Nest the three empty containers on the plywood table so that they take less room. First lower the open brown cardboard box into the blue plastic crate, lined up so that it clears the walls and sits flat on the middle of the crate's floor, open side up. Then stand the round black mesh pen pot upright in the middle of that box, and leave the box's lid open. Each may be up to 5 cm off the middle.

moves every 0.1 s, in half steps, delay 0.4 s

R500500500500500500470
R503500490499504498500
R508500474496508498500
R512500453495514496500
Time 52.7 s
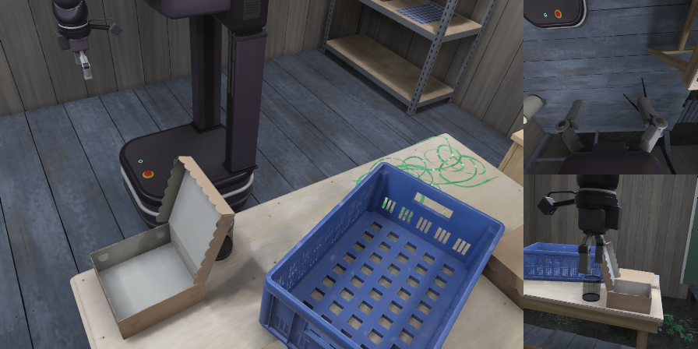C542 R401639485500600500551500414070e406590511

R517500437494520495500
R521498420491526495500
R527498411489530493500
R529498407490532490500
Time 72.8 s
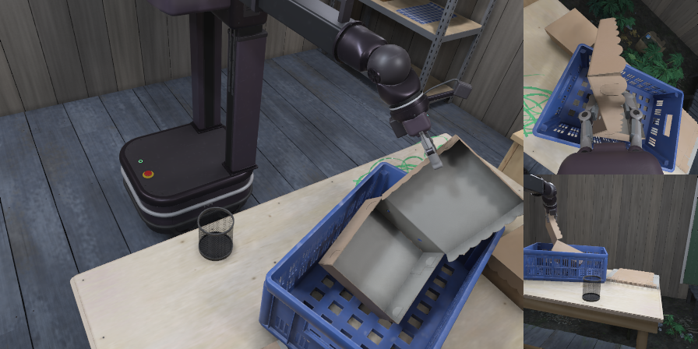C542 R590622399557571459469472409032e549588441

R500526500e500528500
R500542500e502538499
R500552500e503544498
R500552500e503544498
R500546500e500544500
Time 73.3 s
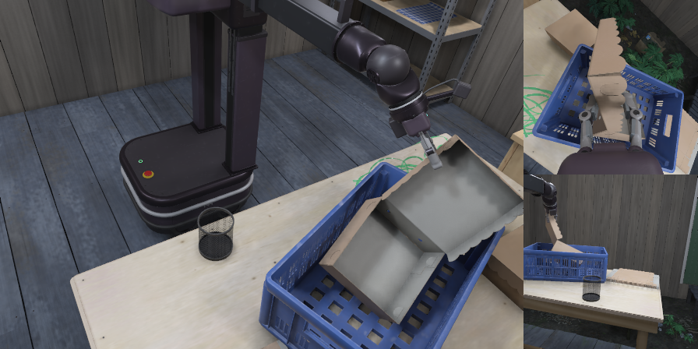C542 R590624399557571459469472409032e549590441

R497534500e498536501
R497516500
hold
hold
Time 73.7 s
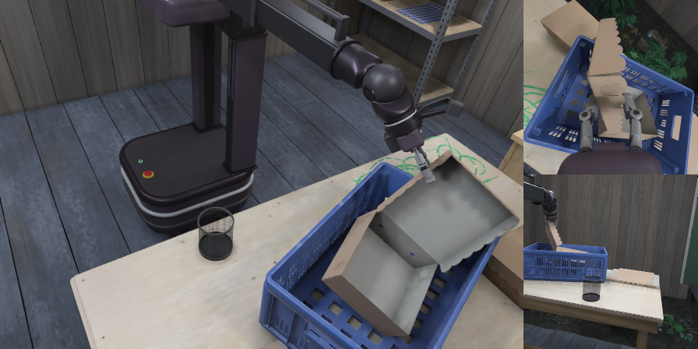C542 R590634399556572459470472409032e549600441

hold
hold
R501496504498500497500
R499492508497500492500
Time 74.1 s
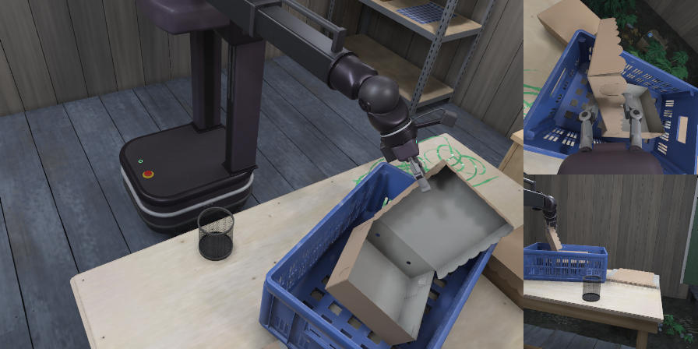C542 R590637398557571459469472409032e549603441

R495486514494502489500
R494480518492504486500
R493474521491506485500
R493472521489508483500
R492472519491508485500
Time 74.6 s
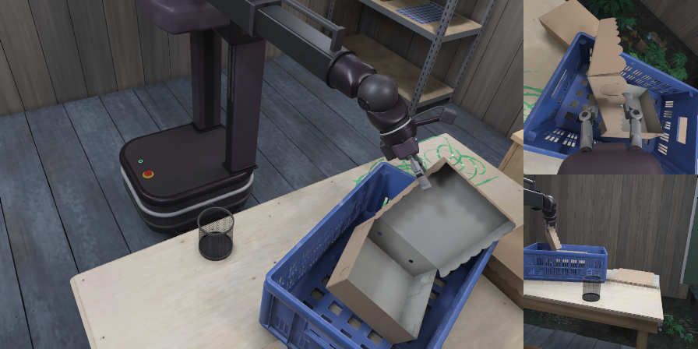C542 R590636400559568457468471410032e547603443

R489476516490506487500
R491480512491506489500
R496488508494504492500
R498494504
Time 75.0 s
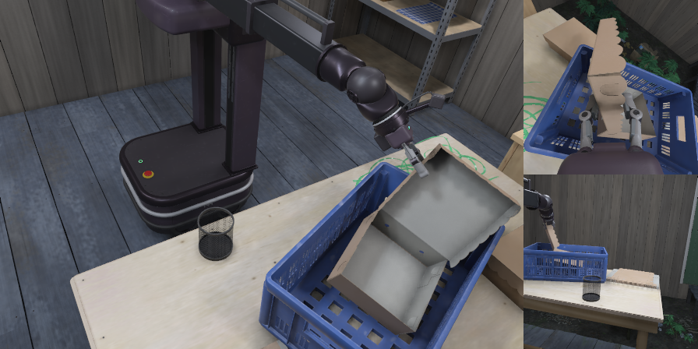C542 R588631404565557450460469414032e543603452

hold
hold
hold
R500504500
